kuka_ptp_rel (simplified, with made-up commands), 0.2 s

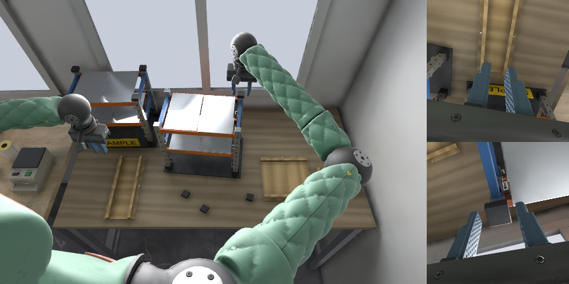R joints 65 42 -60 91 71 -102 42, 864 -280 331, 1 0 -100, 0 100 0, 45. L joints 78 56 -88 133 -101 89 -103, 556 192 314, 0 0 -100, 1 100 0, 19. Torso joints 910. Base. Camera 51 -285 1107, 58 9 -81, 11 -99 -3

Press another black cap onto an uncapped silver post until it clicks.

R: PTP_REL {A1 -0.12, A2 1.49, A3 0.54, A4 2.35, A5 0.89, A6 -0.74, A7 1.09}
L: PTP_REL {A1 -0.08, A2 -0.02, A3 -0.06, A4 -0.04, A5 -0.12, A6 -0.06, A7 -0.01}
SET_torso({t1 1.1})
